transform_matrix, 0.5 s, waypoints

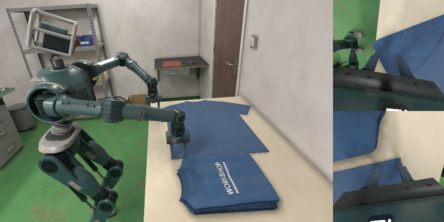R 585 -215 827, 0 -1 -100, -100 0 0, 50. L 463 282 832, 0 1 -100, 100 -1 0, 50. Base. Camera 523 -1032 1467, 2 90 -44, 100 -5 -6
right matrix: 0.002 -1.000 0.000 0.585 -1.000 -0.002 -0.005 -0.215 0.005 0.000 -1.000 0.827; gripper: 0.050
left matrix: 0.007 1.000 0.005 0.463 1.000 -0.007 0.010 0.282 0.010 0.005 -1.000 0.832; gripper: 0.050
base: 0.000 0.000 0.000

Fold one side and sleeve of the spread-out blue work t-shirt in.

right matrix: 0.003 -1.000 0.000 0.585 -1.000 -0.003 -0.005 -0.215 0.005 0.000 -1.000 0.813
left matrix: 0.007 1.000 0.004 0.466 1.000 -0.007 0.011 0.283 0.011 0.004 -1.000 0.817
